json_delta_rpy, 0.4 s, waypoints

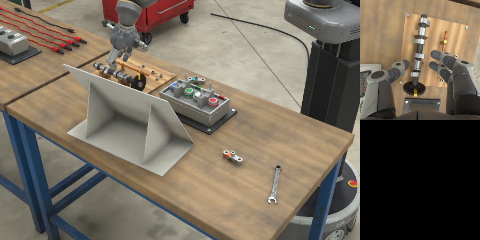R 751 -314 929, 9 -34 -94, -87 -49 9, 49, tips 0 -39 176, 30 34 178, 0 34 178, -30 125 156. Base. Camera 1258 1239 1803, -36 -73 -58, -89 45 -1

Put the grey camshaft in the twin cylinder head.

{"arm": {"position": {"x": 3.1, "y": -7.8, "z": -24.0}, "rotation": {"roll": 0.1, "pitch": 0.2, "yaw": -7.2}, "grip": 0.31, "thumb": {"thumb_x": 0.0, "thumb_y": 2.9, "thumb_z": -0.5}, "index": {"index_x": 0.0, "index_y": 0.9, "index_z": 0.0}, "middle": {"middle_x": 0.0, "middle_y": 0.9, "middle_z": 0.0}, "ring": {"ring_x": 0.0, "ring_y": 0.0, "ring_z": 1.0}}, "base": {"forward": 0.1, "left": 0.0, "turn_left": 0.0}}
